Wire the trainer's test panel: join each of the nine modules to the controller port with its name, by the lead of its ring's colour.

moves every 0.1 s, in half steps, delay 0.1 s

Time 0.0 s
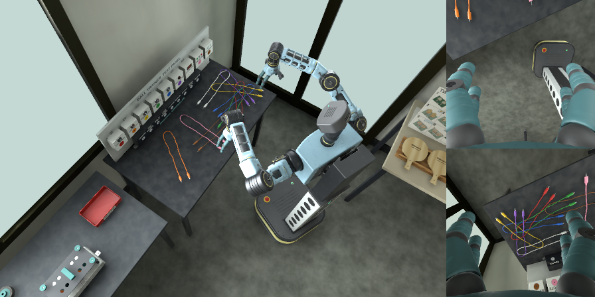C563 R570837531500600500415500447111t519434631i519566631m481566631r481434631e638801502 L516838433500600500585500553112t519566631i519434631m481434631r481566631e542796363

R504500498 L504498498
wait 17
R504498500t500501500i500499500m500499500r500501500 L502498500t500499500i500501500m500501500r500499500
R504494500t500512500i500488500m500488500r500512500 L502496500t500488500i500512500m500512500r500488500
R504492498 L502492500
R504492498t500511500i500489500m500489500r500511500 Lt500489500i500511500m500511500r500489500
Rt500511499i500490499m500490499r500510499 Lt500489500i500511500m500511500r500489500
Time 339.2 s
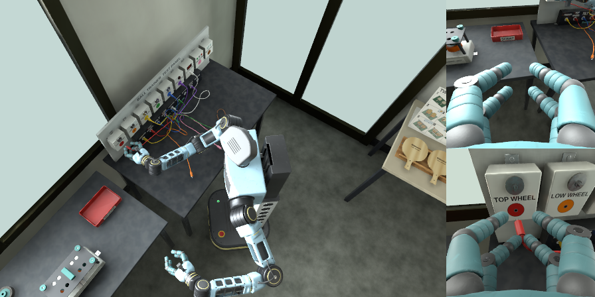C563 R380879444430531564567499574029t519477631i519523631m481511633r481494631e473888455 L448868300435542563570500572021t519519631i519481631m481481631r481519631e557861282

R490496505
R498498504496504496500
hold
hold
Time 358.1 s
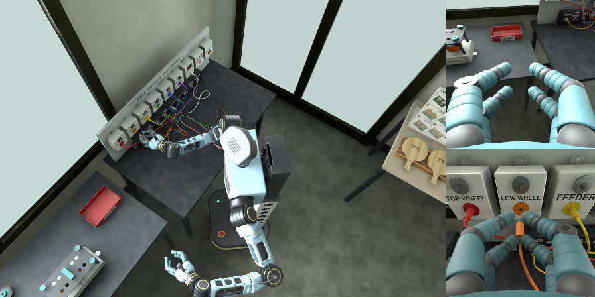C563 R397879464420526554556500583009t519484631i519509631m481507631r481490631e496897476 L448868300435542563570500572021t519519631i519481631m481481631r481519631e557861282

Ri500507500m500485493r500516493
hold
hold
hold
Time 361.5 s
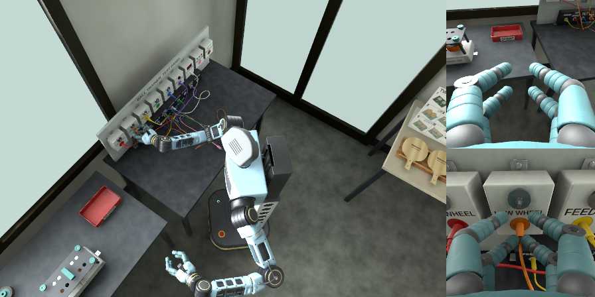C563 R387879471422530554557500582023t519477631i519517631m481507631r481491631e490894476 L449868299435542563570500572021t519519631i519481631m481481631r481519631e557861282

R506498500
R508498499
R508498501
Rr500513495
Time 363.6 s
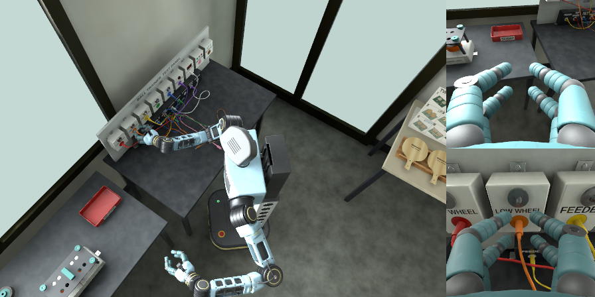C563 R390877469422529555557500582021t519481631i519519632m481522631r481479631e492895476 L448868300435542563570500572021t519519631i519481631m481481631r481519631e557861282

R554478470493468489500m500498500e532502530
R544484477491460483500r500501500e529496540
R533488482489456479500e523492540
R527488486492454475500e517488539
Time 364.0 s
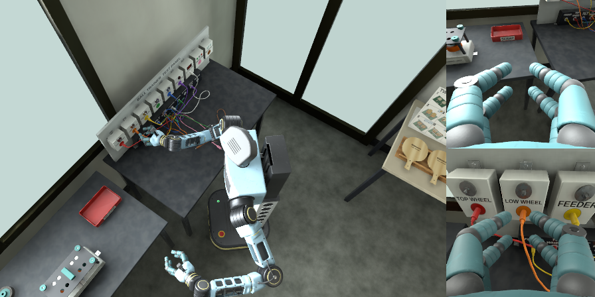C563 R398874463416535543546500589021t519481631i519519632m481519631r481480631e496896479 L448868300435542563570500571021t519519631i519481631m481481631r481519631e557861282

R525490486492452475500e511486539
R523490486494452474500e506484536
R523492488496452476500e504482536
R523492488496452476500
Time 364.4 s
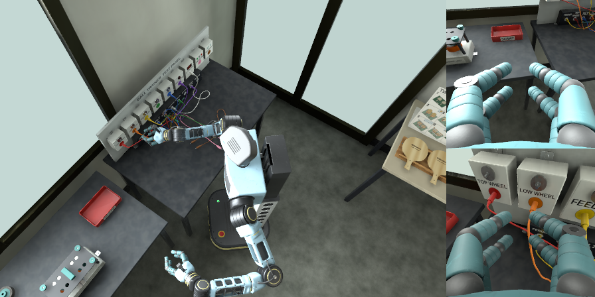C563 R402873460414547520522500597021t519481631i519519632m481519631r481481631e499894485 L448868300435542563570500572021t519519631i519481631m481481631r481519631e557861282

R525494492497450480500
R527494492499448482500
R528494496501448488500
R530494498501446492500
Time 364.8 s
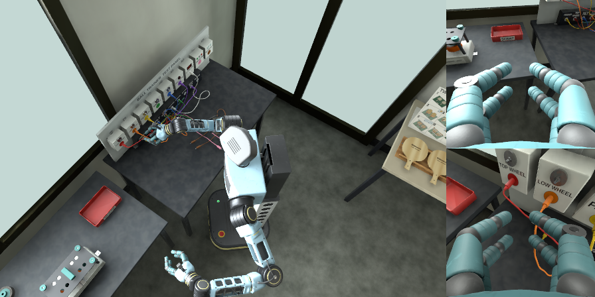C563 R405872458418557497496500600021t519481631i519519632m481519631r481481631e500891490 L448868300435542563570500572021t519519631i519481631m481481631r481519631e557861282

R532494500500446498500
R532494504498446504500
R534494506495448510500
R533494510493448512500
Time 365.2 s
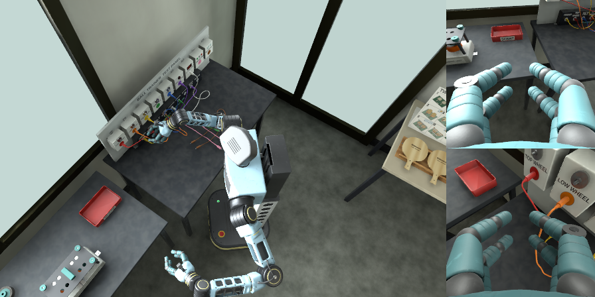C563 R410872457424560475468500595021t519481631i519519632m481519631r481481631e505889494 L448868300435542563570500572021t519519631i519481631m481481631r481519631e557861282

R535494512491450515500
R535494514489450517500
R535496516487450517500
R537496519487450515500
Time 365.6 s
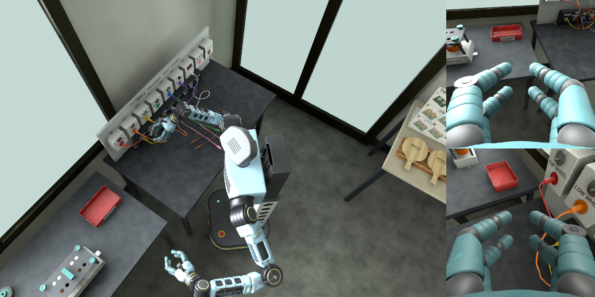C563 R415871458430553453444500583021t519481631i519519632m481519631r481481631e512890495 L448868300435542563570500571021t519519631i519481631m481481631r481519631e557861282

R539496523487448513500
R546494529489450511500
R567490543491462507500
R586486556496476504500
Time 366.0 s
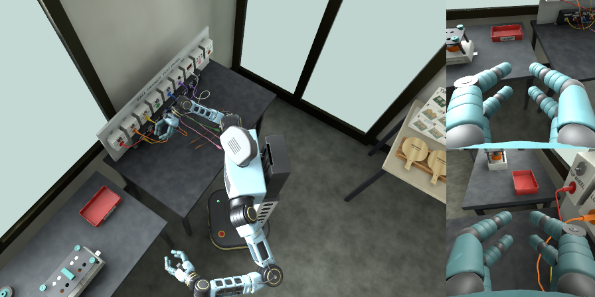C563 R421870461442545432424500565021t519481631i519519632m481519631r481481631e515890495 L448868300435542563570500572021t519519631i519481631m481481631r481519631e557861282

R596484561
R588486556500494500500
R564492538
hold
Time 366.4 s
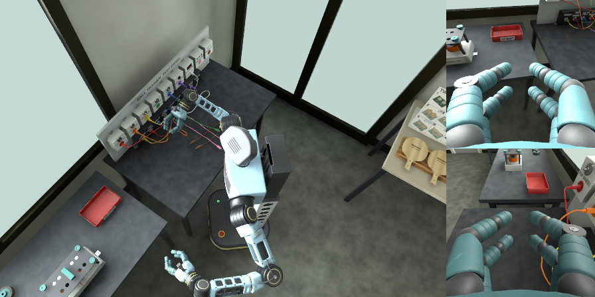C563 R434868469448542426418500557021t519481631i519519632m481519631r481481631e522890494 L448868300435542563570500571021t519519631i519481631m481481631r481519631e557861282

hold
hold
hold
hold
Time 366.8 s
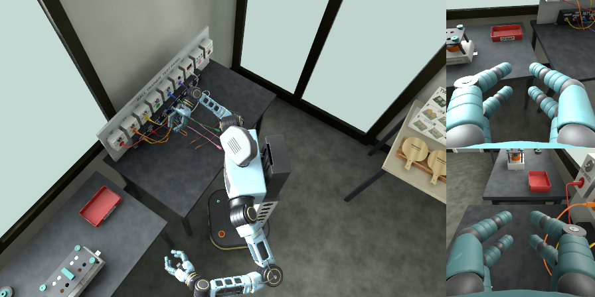C563 R439868472449542425417500556021t519481631i519519632m481519631r481481631e525890494 L448868300435542563570500572021t519519631i519481631m481481631r481519631e557861282

hold
hold
R500500500
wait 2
B497497500
B489490500
B478479500
B468469501
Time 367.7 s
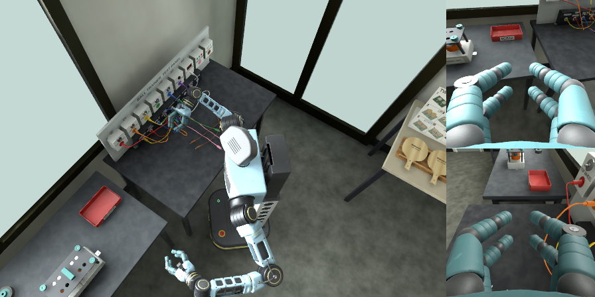C563 R439868472449543425417500556021t519481631i519519632m481519631r481481631e526890496 L449869301435542564570500572021t519519631i519481631m481481631r481519631e558861284

B461462501
R503500508 B458460501
B460462500
B467468501
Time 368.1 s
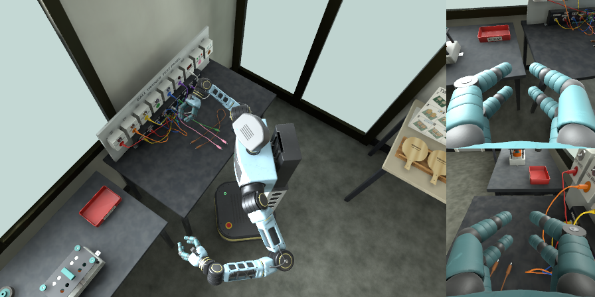C563 R454868490449542425417500556021t519481631i519519632m481519631r481481631e540890512 L464868318435542563570500572021t519519631i519481631m481481631r481519631e573861300

B477477500
B488489500
hold
hold
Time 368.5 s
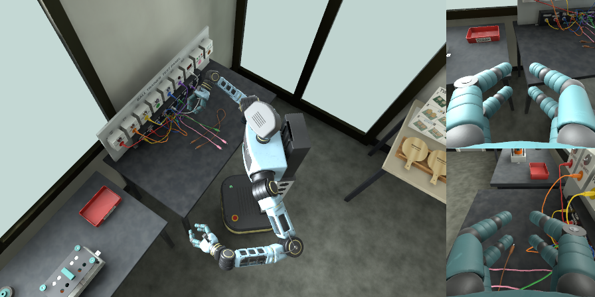C563 R464868502449542425417500556021t519481631i519519632m481519631r481481631e549890523 L474867330435542563570501572021t519519631i519481631m481481631r481519631e582861311

hold
R502500502
hold
hold
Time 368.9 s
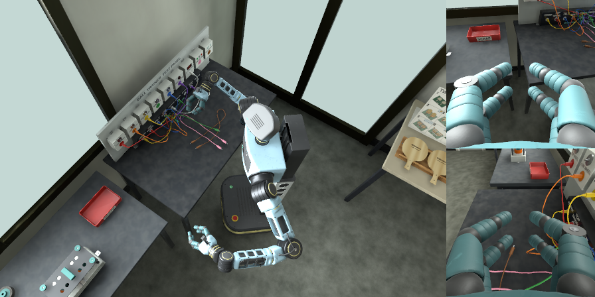C563 R462868500449542425417500556021t519481631i519519632m481519631r481481631e549890523 L473868328435542563570500572021t519519631i519481631m481481631r481519631e582861311

hold
hold
R510512497502492496500
R522524496505484490500
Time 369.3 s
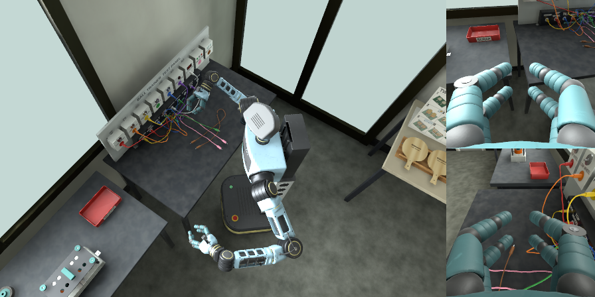C563 R463868500449542425417500556021t519481631i519519632m481519631r481481631e549890523 L473868328435542563570500572021t519519631i519481631m481481631r481519631e582861311

R528536494509476483500
R531538492514470477500
R527538492520468471500e496452560
R525534490522468467500e489438571
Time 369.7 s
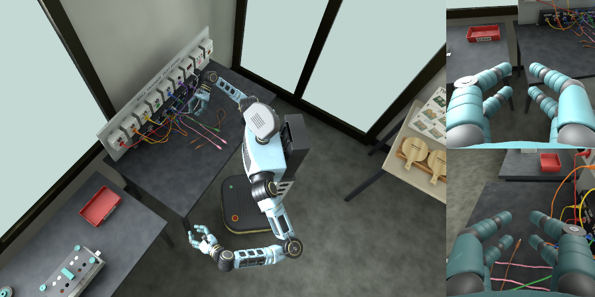C563 R466872499460548422412504548021t519481631i519519632m481519631r481481631e549889525 L473868329435542563570500572021t519519631i519481631m481481631r481519631e582861311

R523532490526468468500e485428577
R521530491526468468500e479418577
R519528491528466470500e469418570
R519526489528466470500
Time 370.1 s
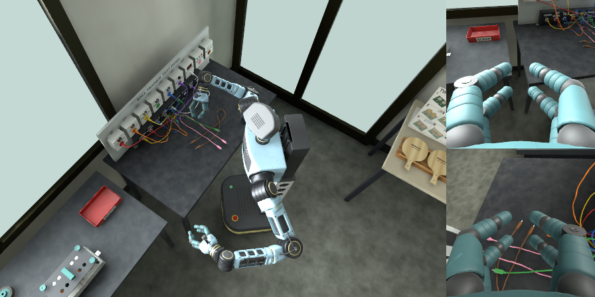C563 R470878497483563424407514533021t519481631i519519632m481519631r481481631e547879536 L473868329435542563570500572021t519519631i519481631m481481631r481519631e582861311

R519526489530466472500
R519526489530464474500
R521526489530462476500
R523528490527460480500
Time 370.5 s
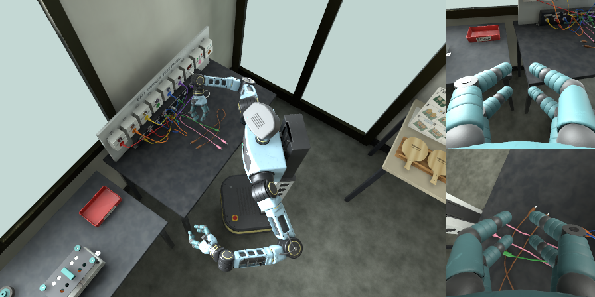C563 R473883496507575434405525518021t519481631i519519632m481519631r481481631e540867545 L473868329435542563570500572021t519519631i519481631m481481631r481519631e582861311

R525530490527460482500
R527532488523458484500
R533534490519454489500
R537536492511452493500
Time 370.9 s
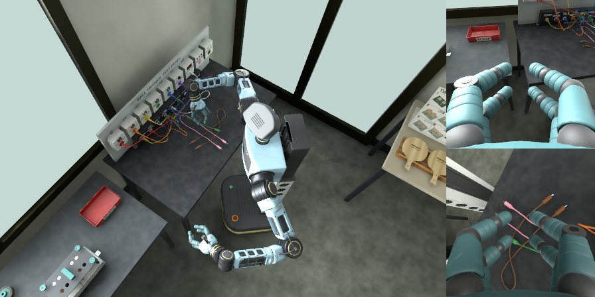C563 R477887494528581449406534502021t519481631i519519632m481519631r481481631e532855549 L473868329435542563570500572021t519519631i519481631m481481631r481519631e582861311

R540538495498454498500e484478503
R542538497484456503500
R542536499472462506500
R538534501464468506500
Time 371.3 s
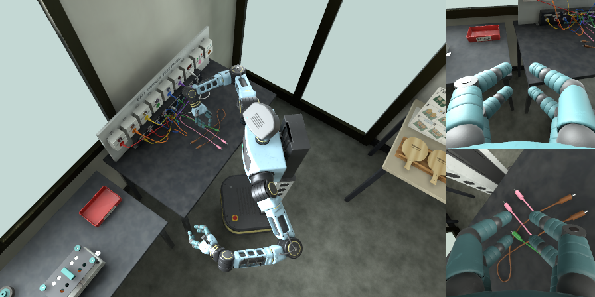C563 R483893493542582460409536479021t519481631i519519632m481519631r481481631e528850550 L473868328435542563570500572021t519519631i519481631m481481631r481519631e582861311

R534530502458474505500
R530528502454476503500e530526496
R528526504452478501500e522520496
R526526504452478499500e510506499
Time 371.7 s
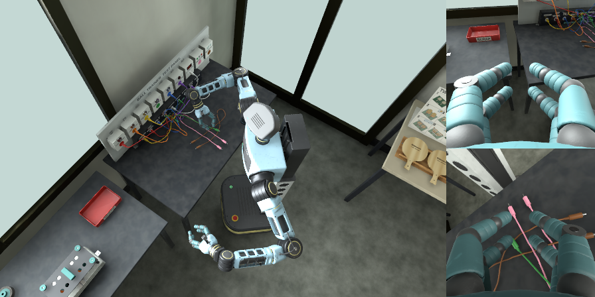C563 R488898493547573451413527458021t519481631i519519632m481519631r481481631e533855549 L473868329435542563570500572021t519519631i519481631m481481631r481519631e582861311

R526528504452478495500e500506498
R524528504452478493500e494512496
R524530502453478491500e485520491
R524532502455476491500e481534485
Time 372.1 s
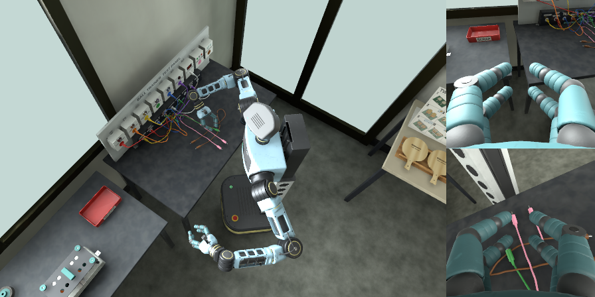C563 R492902493554558439420516443021t519481631i519519632m481519631r481481631e534857549 L473868329435542563570500572021t519519631i519481631m481481631r481519631e582861311

R526538498457474489500e477544478
R526542496463472489500e474550474
R527548490471474490500e472546472
R527548486478476493500e474538476
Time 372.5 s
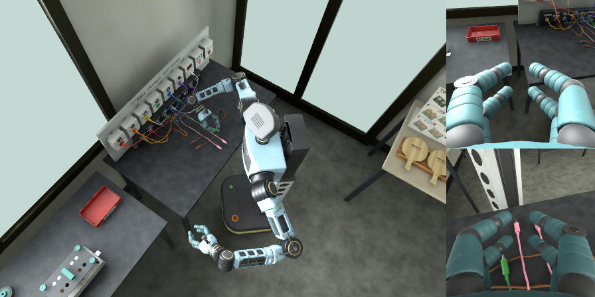C563 R496907493565539436428505430021t519481631i519519632m481519631r481481631e531863546 L473868329435542563570500572021t519519631i519481631m481481631r481519631e582861311

R521536487e481524483
R513520493494490498500e489512491
hold
hold
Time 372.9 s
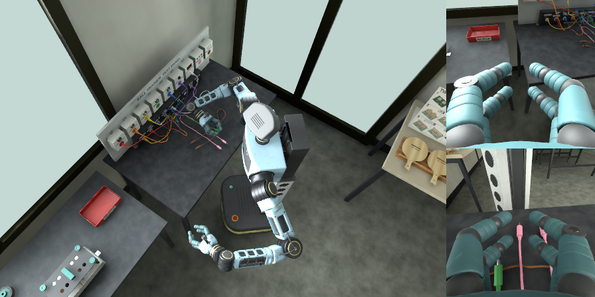C563 R499913491573531439436500423021t519481631i519519632m481519631r481481631e528867543 L473868329435542563570500572021t519519631i519481631m481481631r481519631e582861311

hold
hold
R510514495t500501500i500498499e500496502
R519528489t500505498i500492497m500493498r500506498e500496502
R527542484500500502500t500502500i500498500m500498500r500502500e502500500
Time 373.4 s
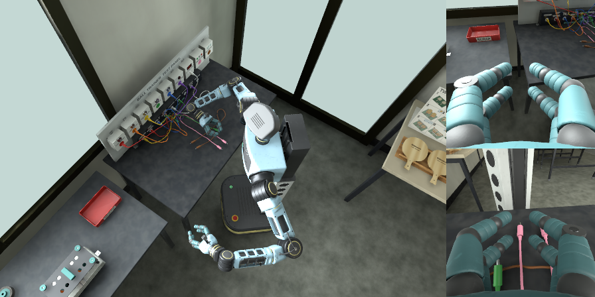C563 R500914491574531440437500422021t519481631i519519632m481519631r481481631e527867543 L473868329435542563570500572021t519519631i519481631m481481631r481519631e582861311

R529546482t500505498i500492498m500492498r500507498
R527544482t500499501i500502501m500501501r500499501
R523540484r500499501
R519534487
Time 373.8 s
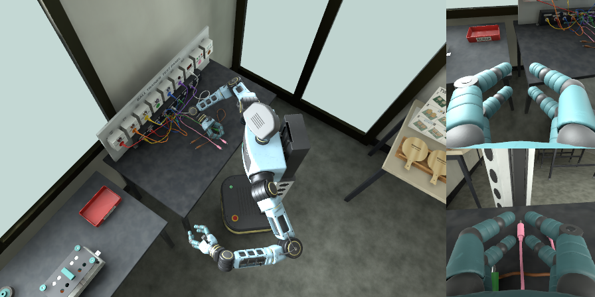C563 R504920488574531440437500422011t519486630i519513630m481514630r481486630e528868543 L473868329435542563570500572021t519519631i519481631m481481631r481519631e582861311

R515528491t500499500
R510518495
hold
hold
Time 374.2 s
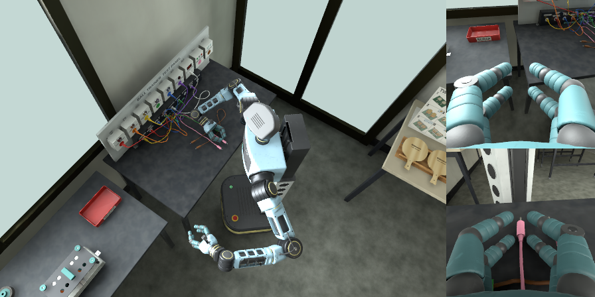C563 R506925487574531440437500422016t519483631i519516631m481516631r481484631e528870541 L473868328435542563570500572021t519519631i519481631m481481631r481519631e582861311

hold
Rr500499500
hold
Rt500505500i500495500m500495500r500504500
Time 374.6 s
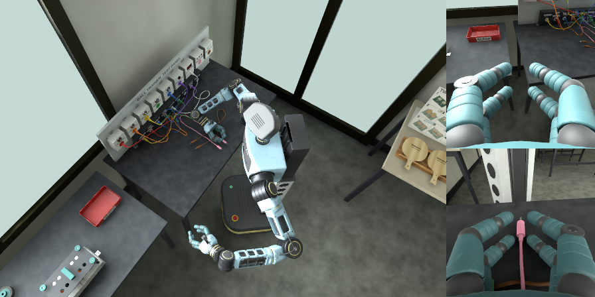C563 R506925486573532440437500423016t519483631i519516631m481516631r481484631e528870542 L473868328435542563570500572021t519519631i519481631m481481631r481519631e582861311

hold
Rt500505500i500495500m500495500
Rt500505500i500495500m500494500r500505500
Rt500505500i500495500m500493499r500506500
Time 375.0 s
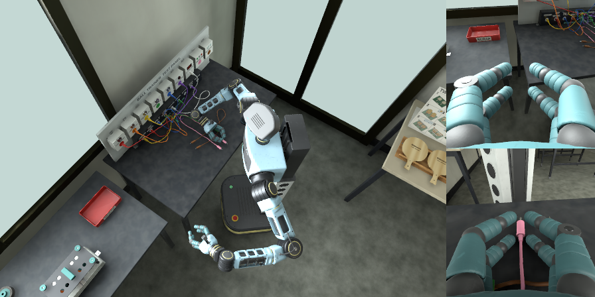C563 R506925486573532440437500423007t519488631i519512631m481515632r481485631e528870542 L473868328435542563570500572021t519519631i519481631m481481631r481519631e582861311

Rt500505500i500495500m500493499r500506500
Rt500505500i500495500m500492499r500507499
Ri500496500m500493499r500507499
Rm500494500r500508499
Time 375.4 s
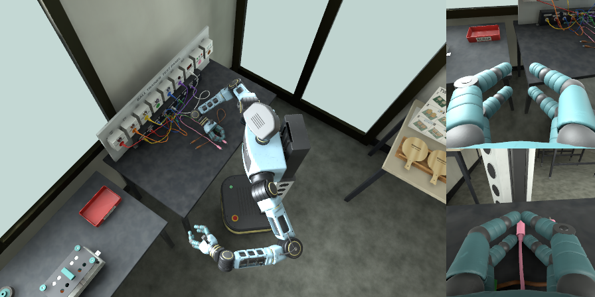C563 R506925487574531440437500422000t519493631i519507631m481510632r481488632e528870542 L473868328435542563570500572021t519519631i519481631m481481631r481519631e582861311

Rt500502499i500497499m500497499r500504498
Rt500504498i500493497m500493497r500508497
hold
Rt500505498i500493497
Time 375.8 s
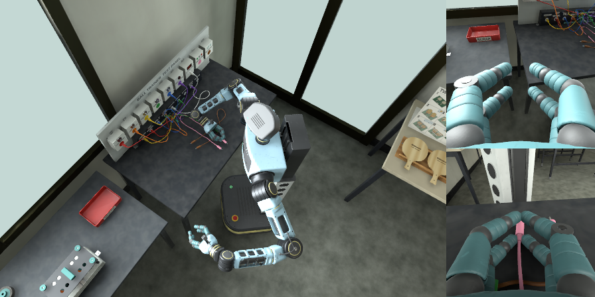C563 R506925487574531440437500422000t519494631i519507632m481508632r481488632e528870542 L473868328435542563570500572021t519519631i519481631m481481631r481519631e582861311

Rt500513494i500480490m500481490r500521490
Rt500520488i500470480m500470480r500532480
Rt500523486i500466476m500467477r500536476
Rt500522486
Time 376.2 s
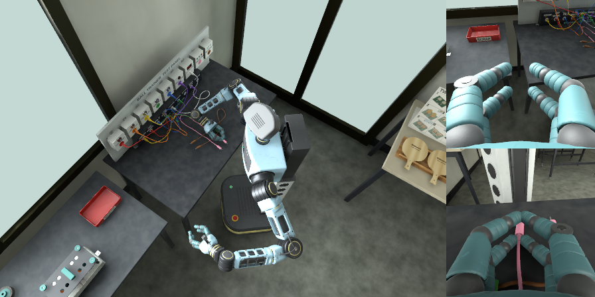C563 R506925487574531440437500422000t519496631i519506632m481506631r481489632e528870542 L473868328435542563570500572021t519519631i519481631m481481631r481519631e582861311

Rm500469478
Ri500467476
hold
Re513522489
Re526538478
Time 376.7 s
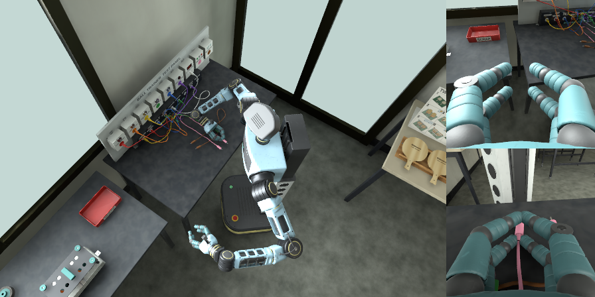C563 R506925487574531440437500422000t519496630i519506631m481505631r481489632e528870542 L473868328435542563570500572021t519519631i519481631m481481631r481519631e582861311

Re534552468
Re535554464
hold
hold
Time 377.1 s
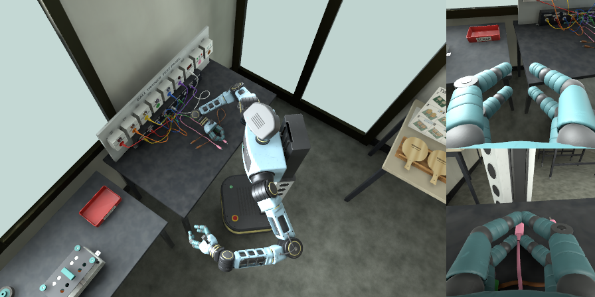C563 R506925486574531440437500422000t519496630i519506631m481505631r481490632e533876538 L473868328435542563570500572021t519519631i519481631m481481631r481519631e582861311

hold
hold
hold
R500498500
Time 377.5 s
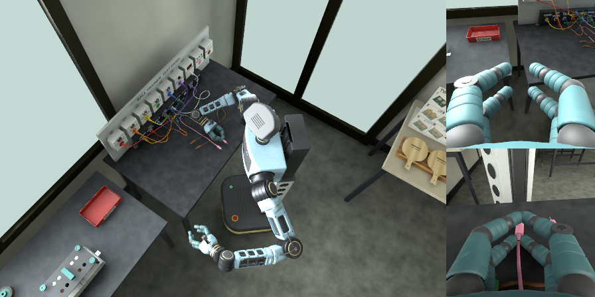C563 R506925486574531440437500422000t519496630i519506631m481505631r481490631e534879536 L473868328435542563570500572021t519519631i519481631m481481631r481519631e582861311

R500476502500504500500e503478516
R502450506500508502500e503446540
R504428522500522502500e513402567
R509420541502534502500
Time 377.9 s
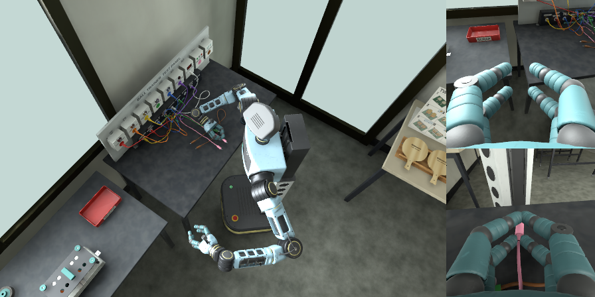C563 R506921487572532438435500424000t519496630i519506631m481505631r481490631e535876538 L473868328435542563570500572021t519519631i519481631m481481631r481519631e582861311

R510428557502544502500e547364569
R510442565504550504500e571396545
R509460569506550506500
R509474573508552507500e617490490
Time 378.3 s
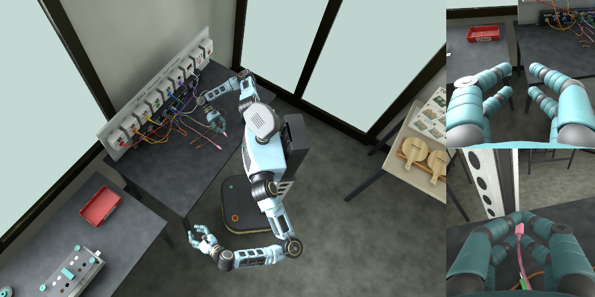C563 R507911495555534424419499441000t519496630i519506631m481505631r481490631e541857549 L473868329435542563570500572021t519519631i519481631m481481631r481519631e582861311

R511484577512552505500e622518470
R513490577512554503500e617530458
R515494573512552503500e606532451
R515496569512554501500e596536444
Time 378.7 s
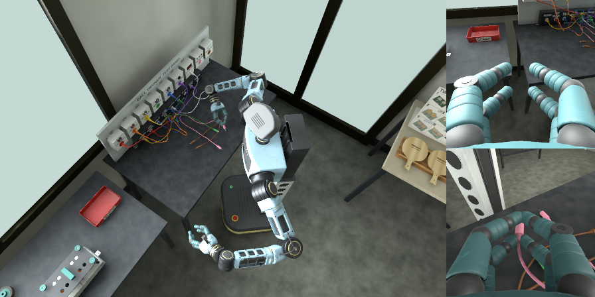C563 R507908505532540414406499465000t519496630i519506631m481505631r481490631e559858546 L473868329435542563570500572021t519519631i519481631m481481631r481519631e582861311

R514496565512552501500e584528446
R512496563512554501500e574530443
R510496561512554501500e564530442
R510498561512554499500e558524446
